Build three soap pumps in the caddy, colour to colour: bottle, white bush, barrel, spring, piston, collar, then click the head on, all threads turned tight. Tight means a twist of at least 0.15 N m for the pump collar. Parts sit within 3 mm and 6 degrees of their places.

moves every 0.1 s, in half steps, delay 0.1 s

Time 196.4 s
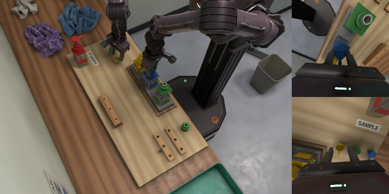C562 R471774455490599495425496566047e478665521 L513753419500600500435500424037e552629381

R504518499 L501500497501602502500e499504496
R502512499 L501500497501602502500e499502498
R502508499e501514502 L502500499499602503500e497500505
L502500499499602503500e497502505
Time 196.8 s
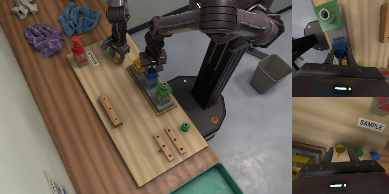C562 R471778454490599495425496566047e478667520 L513753418500600500400500492037e552629381

L503500501499596503500
L501500502501560502500
L500500500500522500500
hold
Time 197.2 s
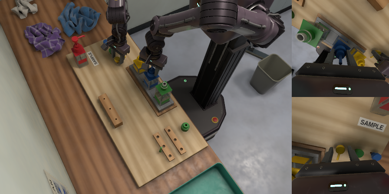C562 R471779455490599495425496566047e478669520 L514753419500600500415500552036e552627383

hold
L502498499501496502500
L501496497501492502500
L501498497501492502500
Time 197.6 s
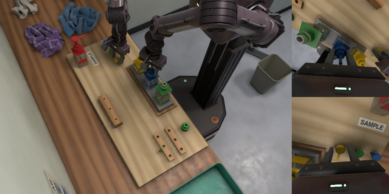C562 R471779454490599495425496566047e478669520 L513753418500600500415500553036e552627383

L502500499
hold
L502500499
R502498499500500500471 L502500499500500500511
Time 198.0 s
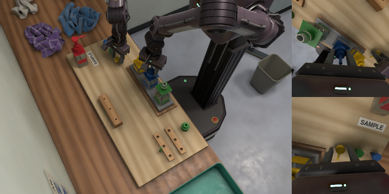C562 R471779454490599495425496566047e478669520 L513753418500600500413500550036e552628383

hold
hold
hold
hold
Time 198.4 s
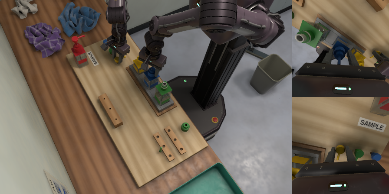C562 R471779454490599495425496566028e478669520 L513753418500600500413500550047e552628383

hold
L504498501501492502500
R504490499 L502498499501454502500
R504482499 L502500499500412500500
